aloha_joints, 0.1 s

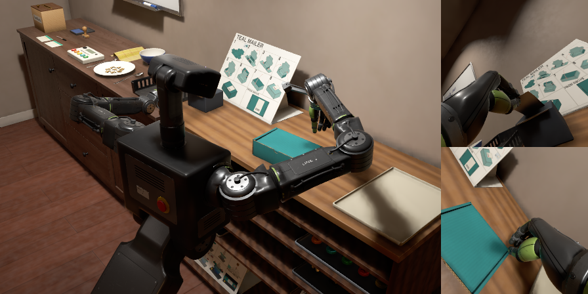R joints 105 33 -87 88 79 -73 40, 579 -101 140, 0 -1 -100, 96 29 0, 4, tips 15 38 124, 21 56 125, 4 57 125, -12 57 121, -27 59 109. L joints 75 87 -92 87 86 34 4, 577 527 132, 94 -5 -34, -34 1 -94, 0, tips 15 -40 124, 21 -51 126, 5 -51 125, -12 -47 121, -27 -49 109. Torso joints 312. Base. Camera -675 -811 878, 64 59 -50, 67 -74 -1
[1.301, 1.510, -1.600, 1.521, 1.507, 0.598, 0.069, 0.00, 0.015, -0.040, 0.124, 0.021, -0.051, 0.126, 0.005, -0.051, 0.125, -0.012, -0.047, 0.121, -0.027, -0.049, 0.109, 1.836, 0.573, -1.521, 1.530, 1.377, -1.273, 0.706, 0.04, 0.015, 0.038, 0.124, 0.021, 0.056, 0.125, 0.004, 0.057, 0.125, -0.012, 0.057, 0.121, -0.027, 0.059, 0.109, 0.312, 0.000, 0.000, 0.000]

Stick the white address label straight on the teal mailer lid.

[1.302, 1.540, -1.573, 1.640, 1.640, 0.570, -0.090, 0.00, 0.016, -0.054, 0.119, 0.020, -0.042, 0.122, 0.005, -0.047, 0.123, -0.012, -0.047, 0.121, -0.027, -0.049, 0.109, 1.836, 0.573, -1.520, 1.529, 1.377, -1.272, 0.706, 0.04, 0.015, 0.038, 0.124, 0.021, 0.056, 0.125, 0.004, 0.057, 0.125, -0.012, 0.057, 0.121, -0.027, 0.059, 0.109, 0.312, 0.000, 0.000, 0.000]
